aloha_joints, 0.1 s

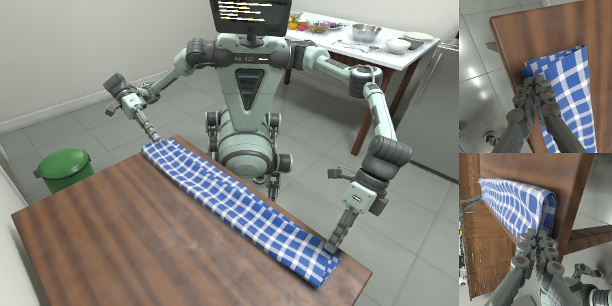R joints -24 44 49 127 -79 81 -124, 420 -340 796, 58 62 -53, -42 -33 -85, 1. L joints 97 21 -101 39 -65 66 -122, 818 164 787, 32 -32 -89, 62 -64 45, 2. Torso joints 207. Camera 1164 -86 1339, -77 1 -63, -1 100 2
[1.695, 0.370, -1.768, 0.677, -1.139, 1.159, -2.129, 0.02, -0.411, 0.766, 0.855, 2.215, -1.378, 1.406, -2.157, 0.01, 0.207]

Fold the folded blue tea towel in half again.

[1.695, 0.369, -1.768, 0.676, -1.139, 1.160, -2.129, 0.00, -0.410, 0.760, 0.841, 2.196, -1.390, 1.398, -2.178, 0.00, 0.207]
